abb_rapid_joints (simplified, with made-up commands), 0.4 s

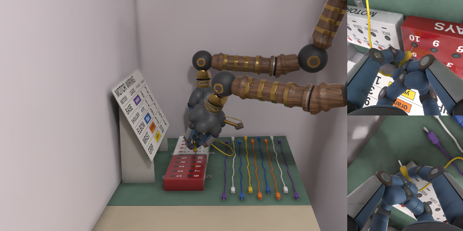R joints 27 16 -23 81 6 -96 -94, 649 -338 63, 0 0 -100, 0 100 0, 0, tips 0 17 150, 15 7 178, 0 -24 111, -13 -2 179. L joints -3 8 -23 89 15 -64 -21, 670 -68 89, 40 -39 -83, -59 59 -56, 0, tips 0 -18 149, 14 -1 179, 0 25 110, -13 0 178. Torso joints 604. Base. Camera 522 1474 600, 14 -96 -25, -99 -12 -6
T_ROB_R: MoveAbsJ [26.8,16.3,-22.6,81.3,6.0,-96.2,-94.3], v10, fine, tool0;
T_ROB_R: g_MoveTo 0.0;
T_ROB_R: Set_thumb [0.0,17.5,149.8];
T_ROB_R: Set_index [14.7,6.7,178.5];
T_ROB_R: Set_middle [0.0,-24.3,111.3];
T_ROB_R: Set_ring [-12.9,-1.9,178.7];
T_ROB_L: MoveAbsJ [-2.5,8.0,-23.0,88.6,14.7,-63.8,-21.5], v10, fine, tool0;
T_ROB_L: g_MoveTo 0.0;
T_ROB_L: Set_thumb [0.0,-17.7,148.7];
T_ROB_L: Set_index [14.1,-0.7,178.7];
T_ROB_L: Set_middle [0.0,24.7,110.4];
T_ROB_L: Set_ring [-12.9,0.4,177.9];
Set_torso [603.9];
Set_base [0.0,0.0,0.0];

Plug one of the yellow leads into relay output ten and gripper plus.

T_ROB_R: MoveAbsJ [26.8,16.6,-22.5,78.6,6.0,-93.8,-94.6], v30, fine, tool0;
T_ROB_R: Set_thumb [0.0,21.1,146.3];
T_ROB_R: Set_index [11.8,6.1,177.0];
T_ROB_R: Set_middle [0.0,-26.3,113.8];
T_ROB_R: Set_ring [-9.8,-1.6,177.2];
T_ROB_L: MoveAbsJ [-2.6,8.2,-23.0,88.3,14.8,-63.8,-21.4], v10, fine, tool0;
T_ROB_L: g_MoveTo 0.5;
T_ROB_L: Set_thumb [0.0,-20.6,146.0];
T_ROB_L: Set_index [6.8,-0.6,174.9];
T_ROB_L: Set_middle [0.0,25.7,113.3];
T_ROB_L: Set_ring [-6.2,0.2,174.3];
Set_base [-0.1,0.0,0.0];
